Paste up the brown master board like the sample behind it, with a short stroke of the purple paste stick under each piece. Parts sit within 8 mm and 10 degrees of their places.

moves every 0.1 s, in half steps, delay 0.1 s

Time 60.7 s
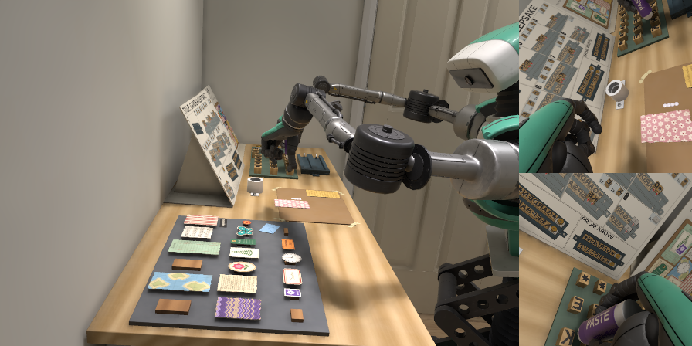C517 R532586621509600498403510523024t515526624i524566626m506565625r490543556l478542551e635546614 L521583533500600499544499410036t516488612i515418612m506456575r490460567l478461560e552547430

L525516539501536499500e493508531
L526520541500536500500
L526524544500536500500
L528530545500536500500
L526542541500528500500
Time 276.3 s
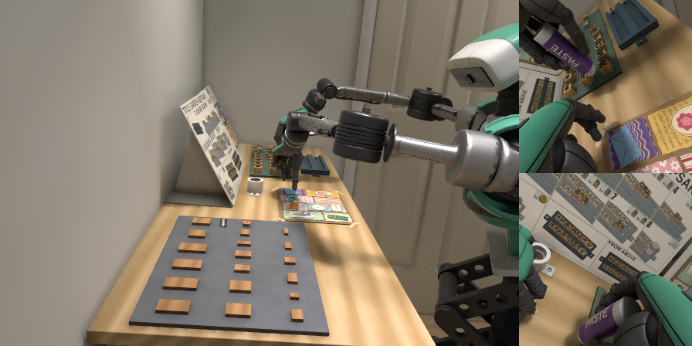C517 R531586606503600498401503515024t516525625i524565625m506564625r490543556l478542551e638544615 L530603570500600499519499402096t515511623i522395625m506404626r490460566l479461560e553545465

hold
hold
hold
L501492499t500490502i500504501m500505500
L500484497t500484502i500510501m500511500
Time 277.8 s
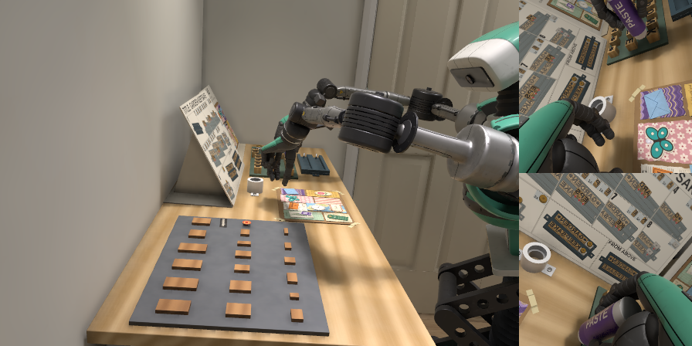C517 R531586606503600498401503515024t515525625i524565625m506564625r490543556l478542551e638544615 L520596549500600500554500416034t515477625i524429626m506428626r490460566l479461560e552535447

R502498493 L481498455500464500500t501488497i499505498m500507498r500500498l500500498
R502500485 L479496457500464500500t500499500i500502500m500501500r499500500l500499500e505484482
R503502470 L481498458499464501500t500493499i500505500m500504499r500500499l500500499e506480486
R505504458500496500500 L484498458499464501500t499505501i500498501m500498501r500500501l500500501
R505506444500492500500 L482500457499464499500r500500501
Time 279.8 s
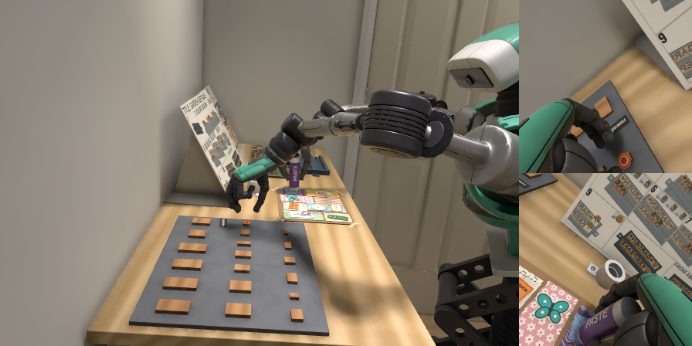C517 R533600575503600498400503500024t515525625i524565625m506564625r490543556l478542551e633548613 L500600503501600498600499499029t515475624i523431625m506431625r490460566l479461560e556532426

hold
Rt502513497i498492498m500496499
Rt502515497i498491498m500495499 L500500500
Rm500495498
L500500500
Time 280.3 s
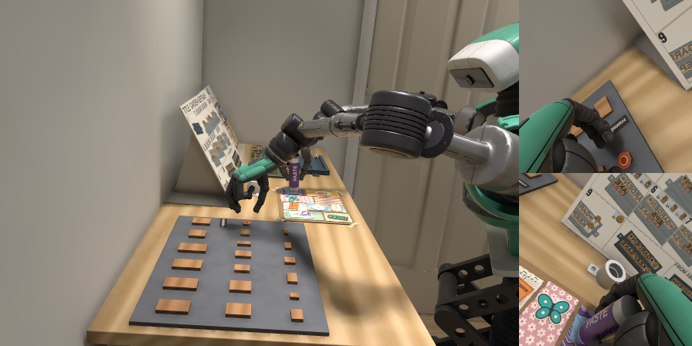C517 R533600575503600498400503500024t515526624i524566626m506564625r490543556l478542551e633548613 L500600503501600498600499499029t515475624i523431625m506431625r490460566l479461560e556532426

R496502501t501513497 L500504500e501492504
R487502501t501511498i499492498m500497499 L499512501e498498507
R484502501t501509498i499493498 L499520501e497504506
R484502501t501509498i499494498m500498499 L500532500
R484502501t501508498l500500501 L499530501
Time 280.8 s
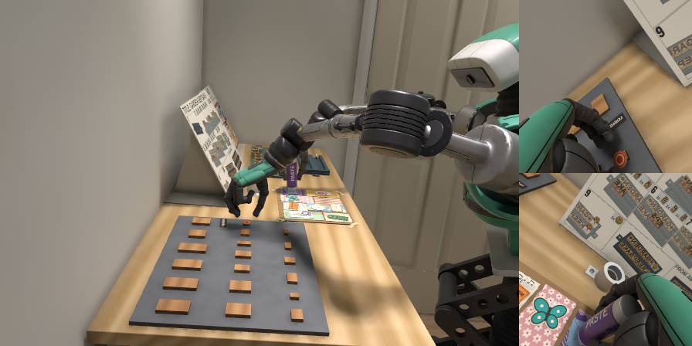C517 R531600575503600498400503500024t515525625i524565626m506564625r490543556l478542551e631548612 L500605503501600498600499499029t515475624i523431625m506431625r490460566l479461560e556532427

R484500501i499495499r500500501 L499526501
R490494501t501511498i499494499 L500518500
R497486500t501515497i499492498m500496499l501500500 L501512499
R501472507m500495499r500500499
R505462517t501513497 L501504499
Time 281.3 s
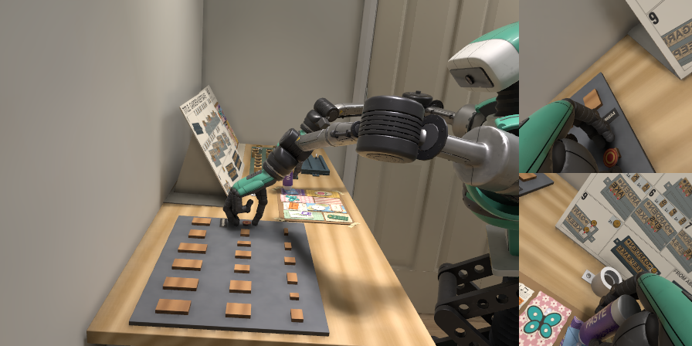C517 R529598575503600498400503500024t515526624i524566626m506564625r490543557l478542551e629547611 L499609503500600498600500499028t515475624i523431625m506431625r490460566l479461560e555534427

R505462536t501510498i499492498m500496499 Li501500500
R509470551t501508498i499493498m500497499
R509480554t501506499i499495499m500498499r500500501 Lt500501501
R508486547t501505499m500499499r500499502l500499502 Lt500501501
R506492533t501504499i499496499r500499503
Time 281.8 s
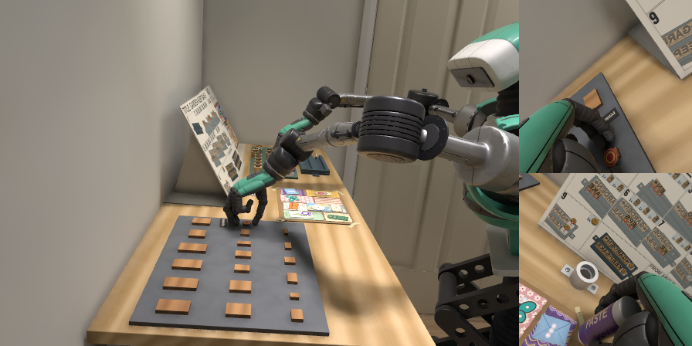C517 R531590587503600498400503500025t515525625i524565626m506564625r490543557l478541552e635546614 L500609503501600499600499499028t515475624i524431625m506431625r490460566l479461560e555534427

R503494521m500499500r500499503l501499503
Rt501505499
Rt501510498i499495498m500498499
Rt501511498i499494499m500497499r500500498l500501499 Lt501502500
Rl500501498
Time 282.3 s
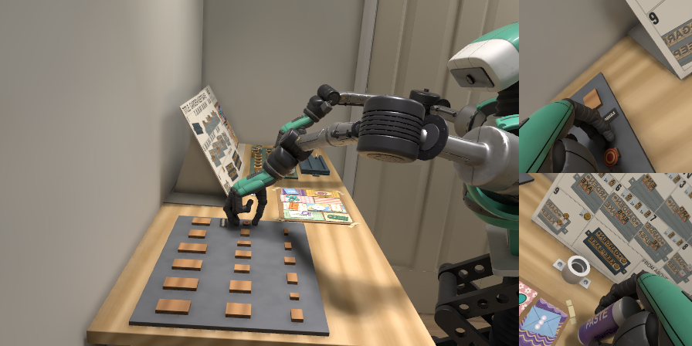C517 R531590590503600498400503500025t515525624i524565626m506564625r490542560l479541554e636546614 L500609503501600499600499499028t515475624i524431625m506431625r490460566l479461560e555534427

Rt501512497i499493498m500496499r500501497 Lt501498500i499503500m500503500
Rt501510498l500501498 L500502500t500496500i499505500m500505500
Rt501508498i499494498m500497499 L501500499m500505500
R500500500m500498499 Lt500495500i500505500m500505500
Rt501507499l500499500 L499500499t500495500i500505500m500504500
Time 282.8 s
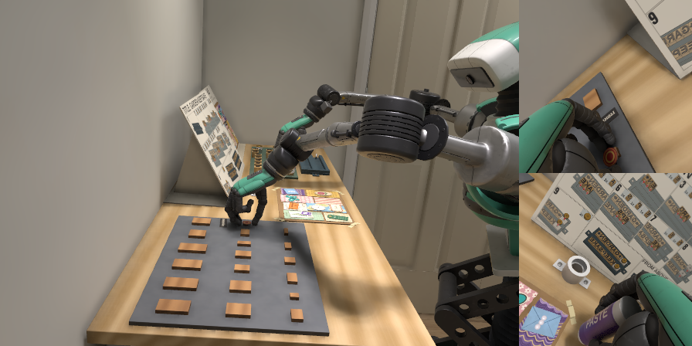C517 R531590590503600498400503500024t515525624i524565626m506564625r490543557l478542551e636546614 L500609503501600498600499499021t515473625i523436625m506437625r490460566l479461560e555534427

Rt501509498 Lt500494500m500503500
Rt502511498i499493498m500497499 Lt500498500i500501500m500501500
L500500500t501498499r500500499l500500499
Rr499501499l500501499
Rt501510498
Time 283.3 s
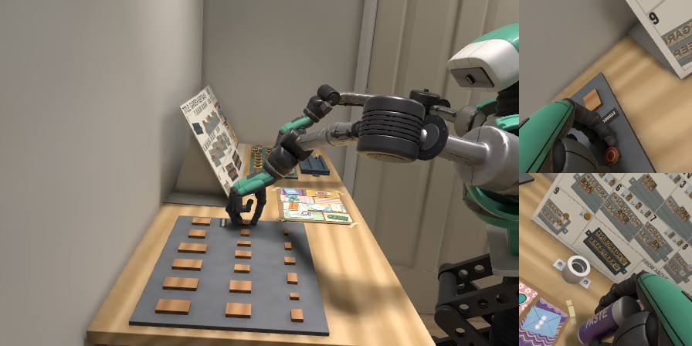C517 R531590590503600498400503500024t515526625i524565626m506564625r490543557l478541552e636546614 L500609503501600498600499499018t515471625i524438626m506439626r490460565l478461559e555534427

Rt501509498 L500498500
Ri499494498 Lt500498500
hold
Rt501508498l501500501
Rt501510498 L501496499r500500499
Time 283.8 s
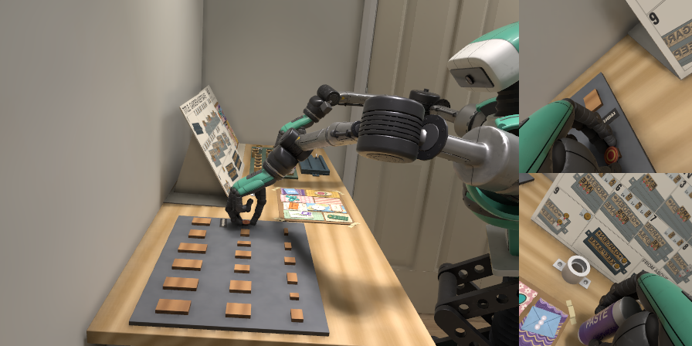C517 R531590590503600498400503500024t515525625i524565625m506564625r489543556l478542551e636546614 L499609503501600498600499499017t515471625i524438626m506439626r490460565l478461559e555534427

Rt501511498i499493499l501500500 L501494499
Rt501513497i499492498m500496498 L500492500
L500488500l501500499
Rt501510498i498493498m500496499 L500482500t499499499m500501499
Rt501509498m500497499 L503476500
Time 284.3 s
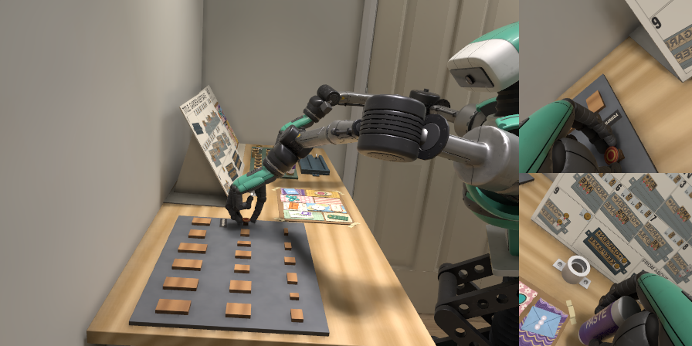C517 R531590590503600498400503500024t515526625i524565626m506564625r489543556l478542551e636546614 L499606503501600498600499499017t515471625i524438626m506439626r490460564l479461558e555534427

L503472500
Rt501508498i499494498m500498499 L501478499
Ri499494499 L500486500t500498500
Rt502509498 L500492500
Rt502512497i499493498m500497499
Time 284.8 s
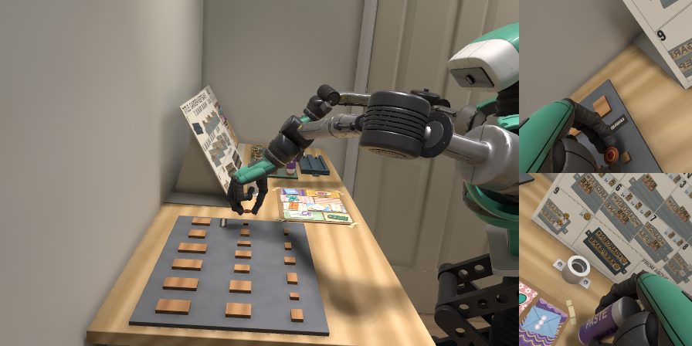C517 R531590590503600498400503500025t515525624i524565626m506564625r489543556l478542551e636546614 L500601503501600498600499499018t514471624i524438626m506439625r490460564l479461558e556532426

Rm500496499
Rt501511498
R501498501t501512498i499492498
R501498507t501512497 L503494503
R502498514t501512497 L504490507
